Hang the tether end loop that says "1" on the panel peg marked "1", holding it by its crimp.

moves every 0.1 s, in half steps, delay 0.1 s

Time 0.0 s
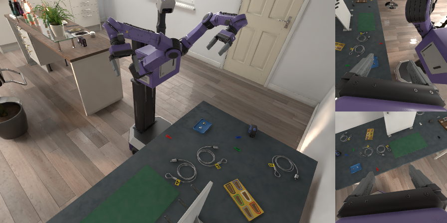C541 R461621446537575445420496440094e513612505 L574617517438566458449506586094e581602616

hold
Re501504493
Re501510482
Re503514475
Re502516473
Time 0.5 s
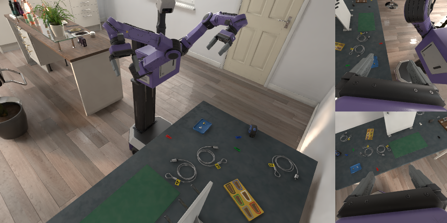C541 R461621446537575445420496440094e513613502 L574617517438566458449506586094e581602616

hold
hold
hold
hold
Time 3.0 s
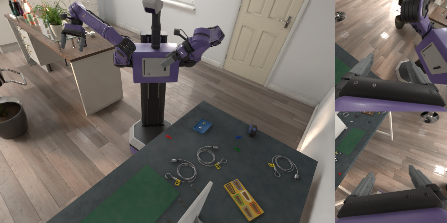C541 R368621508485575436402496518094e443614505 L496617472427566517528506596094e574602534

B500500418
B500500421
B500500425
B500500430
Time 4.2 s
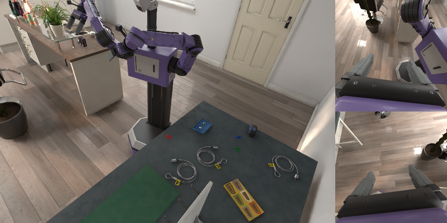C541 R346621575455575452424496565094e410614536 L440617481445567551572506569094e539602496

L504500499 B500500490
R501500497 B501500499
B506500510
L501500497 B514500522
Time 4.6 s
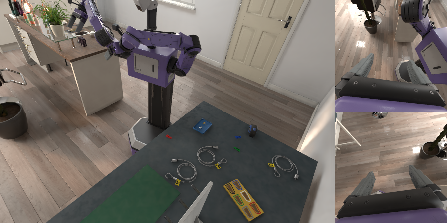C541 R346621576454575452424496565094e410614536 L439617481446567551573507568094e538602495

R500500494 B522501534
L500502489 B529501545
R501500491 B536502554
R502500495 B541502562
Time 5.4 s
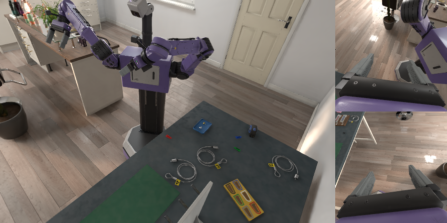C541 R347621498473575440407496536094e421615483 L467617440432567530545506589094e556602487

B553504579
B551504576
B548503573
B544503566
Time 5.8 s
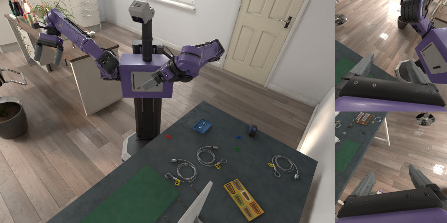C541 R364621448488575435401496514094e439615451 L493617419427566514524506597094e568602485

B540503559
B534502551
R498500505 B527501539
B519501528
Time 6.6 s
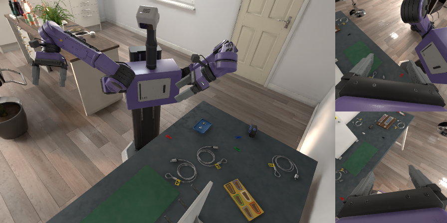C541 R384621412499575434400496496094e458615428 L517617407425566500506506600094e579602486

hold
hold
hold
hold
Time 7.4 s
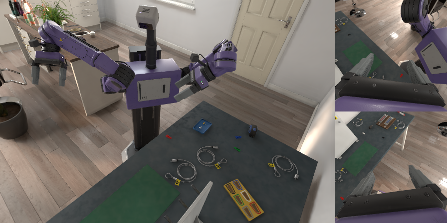C541 R384621413500575434400496496094e458614428 L517617408425566500506506600094e579602486

L547532488500486496500
L574550481502476495500
L594562477503470492500
L608570474503466492500
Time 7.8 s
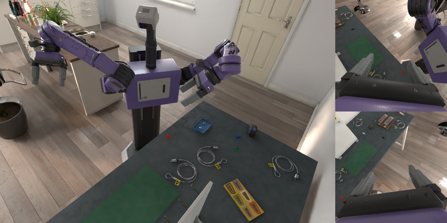C541 R384621413500575434400496496094e458614428 L527624405428569492495505600094e583603490

L614572473503464490500
L617574475503464492500
L618572478501462493500
L622572481501462493500e537522533
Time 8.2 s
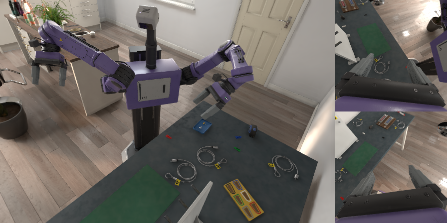C541 R384621413500575434400496496094e458614428 L547637400434572479474504596094e589606495

L623570483501462493500e537524533
L623570485500462496500
L622568488500462496500
L623568489499462496500
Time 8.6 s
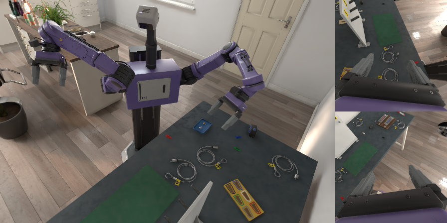C541 R384621413500575434400496496094e458614428 L568649397442573465453505588094e596610501

L624566491499462498500
L624566493497462499500
L627566494497462499500
L628564496496462500500e530534520
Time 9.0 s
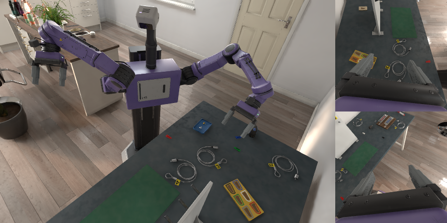C541 R384621413500575434400496496094e458614428 L589660396452573452434506575094e600614505

L627564499496462501496
L625564499494462502500
L626566501495462504495
L626566501493462505500
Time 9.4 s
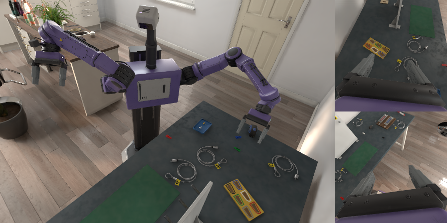C541 R384621413500575434400496496094e458614428 L611671396462571441419506559085e605621507

L626566503493462505496
L624568504493462505500e526548505
L623570505491462506495
L621572505490462506500
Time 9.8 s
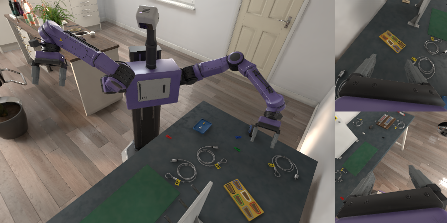C541 R384621413500575434400496496094e458614428 L632683396474567431408505540076e609629508

L620574503490464506496
L615580501488464507500
L607586498488466507497
L592594493488468507500
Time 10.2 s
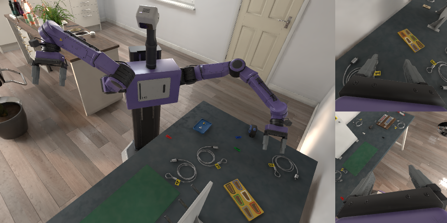C541 R384621413500575434400496496094e458614428 L652697397486562423402502520069e613639505

L577598488490474506500
L556592484493480503500
L536578483494488502500
L518550486
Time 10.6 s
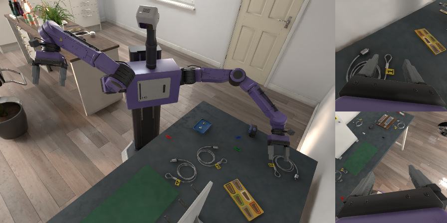C541 R384621413500575434400496496094e458614428 L663713395494558419400500507069e614650497

hold
hold
hold
hold
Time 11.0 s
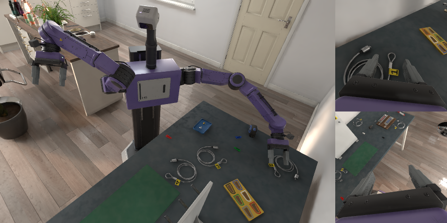C541 R384621413500575434400496496094e458614428 L664716394495557418400500506069e613653496

hold
hold
L498508494500502500463
L496518489
L494530485500504500500
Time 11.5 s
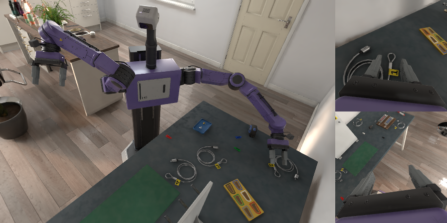C541 R384621413500575434400496496094e458614428 L664717393494557418400500507032e613654494

L494534485500506500500
L496534489
L498526494
L499518496
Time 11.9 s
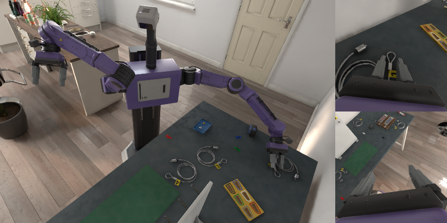C541 R384621413500575434400496496094e458614428 L663723391492558419400500510032e612658490

L500510500
L500506500
hold
hold
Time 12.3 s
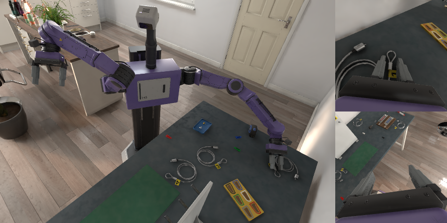C541 R384621413500575434400496496094e458614428 L663723391492557418400500509032e612659489

L500504500502500499468
hold
hold
hold
hold
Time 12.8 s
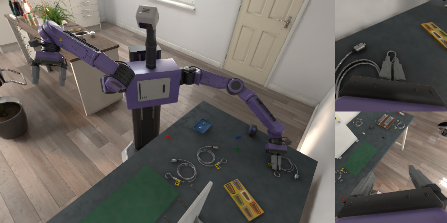C541 R384621413500575434400496496094e458614428 L663723391492557419400500509010e612659490

L502504499500500500500
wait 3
L499484498497496503500
L499462498493492509500
L499438496488484513500
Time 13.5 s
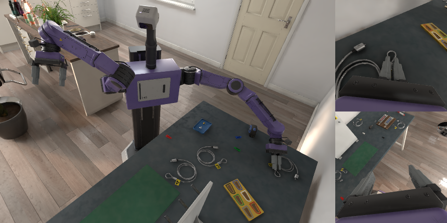C541 R384621412500575434400496496094e458614428 L663721390493556417400498507010e612658491

L499424496483478517500
L498418494480472521500
L500420494479468522500
L500422494476466520500
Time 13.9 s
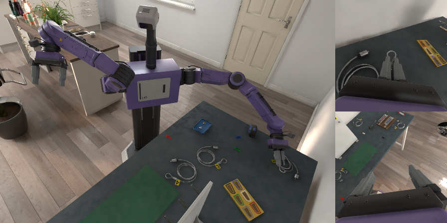C541 R384621413500575434400496496094e458614428 L663708390500546411401487493010e614651499

L500424496475464519500
L499424498474462517500
L497424499474462515500
L497424497472462516500
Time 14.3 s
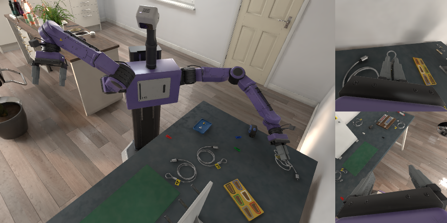C541 R384621413500575434400496496094e458614428 L663695389516534407407474474010e615649510

L496426495471464514500
L499428496472466511500e506552541
L503430501473466509500
L503424503473466507500
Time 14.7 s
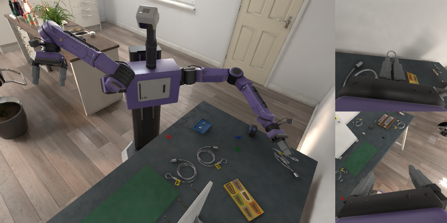C541 R384621413500575434400496496094e458614428 L662684388534521408416463461010e616657517

L501420502470464506500
L497416499467464505500
L495416498467464503500
L494418496468464502500
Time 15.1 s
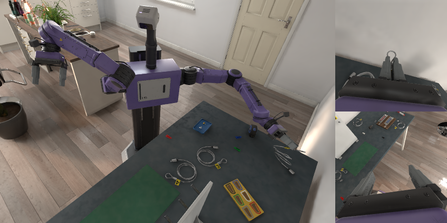C541 R384621413500575434400496496094e458614428 L662670388552506415427452452010e616659517

L493418499470462499500
L490416497473460498500
L483412496478460498500
L471406492484464498500
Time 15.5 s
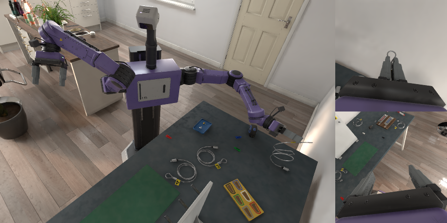C541 R384621413500575434400496496094e458614428 L661656388570493429438444445010e616658511

L457402489491470499500
L435404487497478499500
L416408484
L396422483500496500500
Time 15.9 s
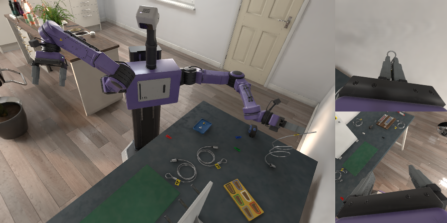C541 R384621413500575434400496496094e458614428 L651640386579490440446442439010e615653502

L383434482500502500500
L372452482500504500500
L367464480500506500500e485480452
L363478482e482480449
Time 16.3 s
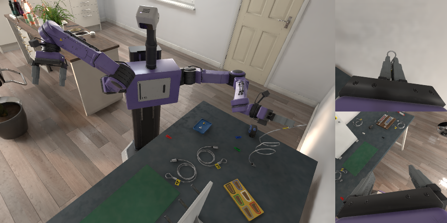C541 R384621413500575434400496496094e458614428 L630630383578490438445442440010e613648496

L361488482500504500500
L362494484500504500500
L360496483500506500500
L360498485500506500500
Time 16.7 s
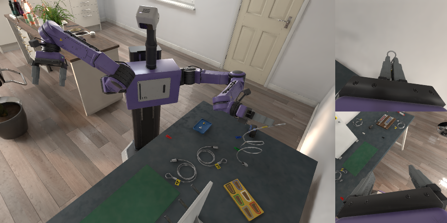C541 R384621413500575434400496496094e458615428 L606628380576490436444441442010e608644486

L360500485
L360498485500504500500
L360500483500504500500
L360500483500506500500
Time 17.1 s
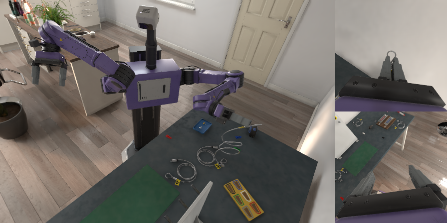C541 R384621413500575434400496496094e458615428 L582628378575490434442441443010e599637474

L360500485500506500500
L360500485500506500500e416466435
L360498485500506500500e407470436
L361500481
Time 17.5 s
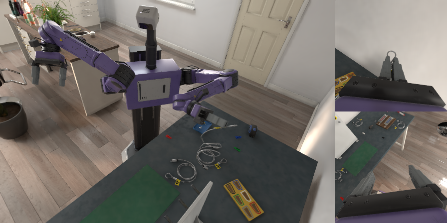C541 R384621413500575434400496496094e458614428 L558628375572490432440441445010e585630463

L361500476502506499500
L364500468501506497500
L368500461500506496500
L379504445501506491500
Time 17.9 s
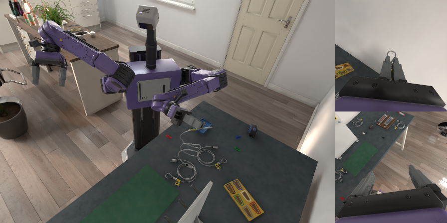C541 R384621413500575434400496496094e458614428 L535629370571489430438442446010e566627454

L391510432501506487500
L414530420501508480500
L438550415500508474500e429578464
L464578422500508472500e453590469
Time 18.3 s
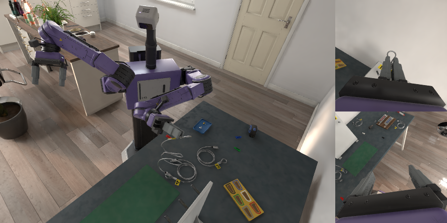C541 R384621413500575434400496496094e458614428 L518633357567483428432449448010e549636446

L487600434501508470500e472588474
L501616450500506472500e487580484
L510620461500506474500e492576486
L514612471501504480500
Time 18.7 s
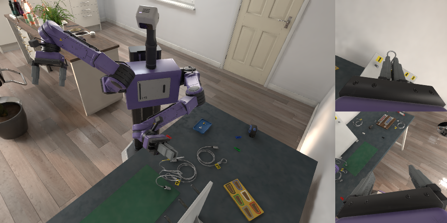C541 R384621413500575434400496496094e458614428 L517650347562472426423461450010e545650443

L515598479501502487500
L512568487501502491500
L507536495
hold
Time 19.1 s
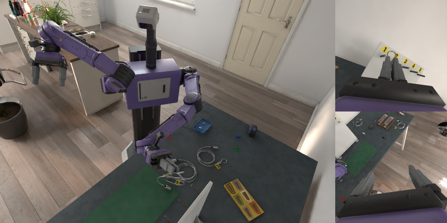C541 R384621412500575434400496496094e458614428 L519664344559468425420466451010e544658442

hold
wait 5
L500500500
hold
hold
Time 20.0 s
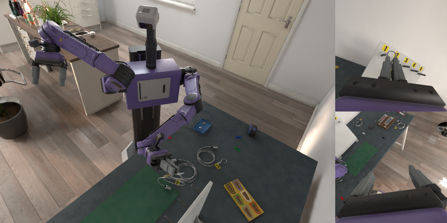C541 R384621413500575434400496496094e458614428 L519664345559468425419466451010e544658442

hold
hold
hold
hold
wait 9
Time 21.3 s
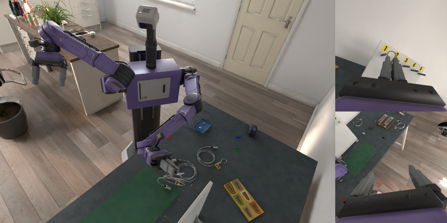C541 R384621413500575434400496496094e458614428 L519664345558468425419466451010e544658442

L508500493500498500500
L517502484
L525504477
L532508472501500502500
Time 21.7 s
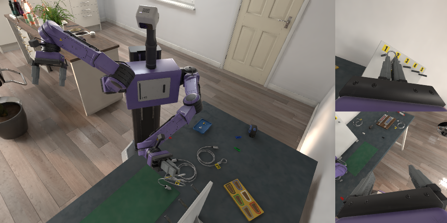C541 R384621413500575434400496496094e458614428 L521664342559468426420466450010e543659442

L533510469
L536510471501498502500
L532510472
L529512475
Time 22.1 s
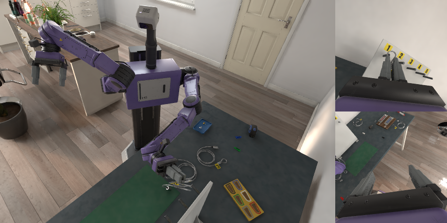C541 R384621413500575434400496496094e458614428 L527666337560469427421466449010e543662442

L527512476
L526512479
L525512481
L523512482
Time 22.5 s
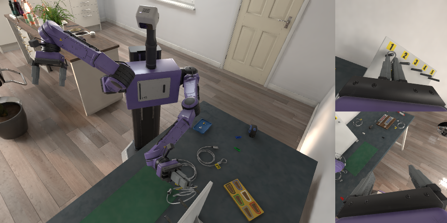C541 R384621413500575434400496496094e458614428 L531668333561469427421465449010e542665443

L519512484
L516512485
L511510491
L507510495
